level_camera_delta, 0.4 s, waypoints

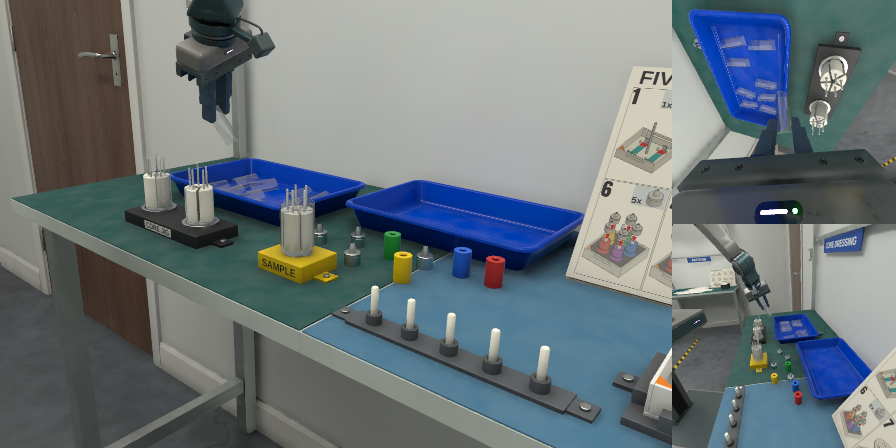R -181 118 902, -12 89 44, -53 32 -78, 21. Base. Camera 304, 1 31 95, 100 -2 0

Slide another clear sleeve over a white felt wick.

R482500429509537557499 B500500500
